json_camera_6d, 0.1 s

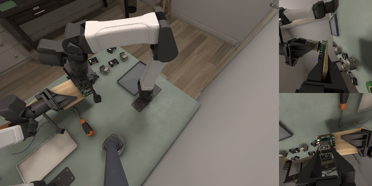R -230 -29 530, -38 25 89, -70 55 -45, 34. L -297 28 549, 72 -55 41, -35 22 91, 6. Camera 626, 0 -47 -88
{"right": {"position": [-0.230, -0.029, 0.530], "rotation": [0.602, 0.798, 0.032, -0.704, 0.549, -0.450], "gripper": 0.034}, "left": {"position": [-0.297, 0.028, 0.549], "rotation": [0.596, 0.802, 0.033, -0.348, 0.221, 0.911], "gripper": 0.006}}

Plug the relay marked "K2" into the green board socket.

{"right": {"position": [-0.231, -0.027, 0.532], "rotation": [0.604, 0.797, 0.025, -0.708, 0.551, -0.441], "gripper": 0.024}, "left": {"position": [-0.297, 0.029, 0.552], "rotation": [0.598, 0.802, 0.023, -0.345, 0.231, 0.910], "gripper": 0.000}}
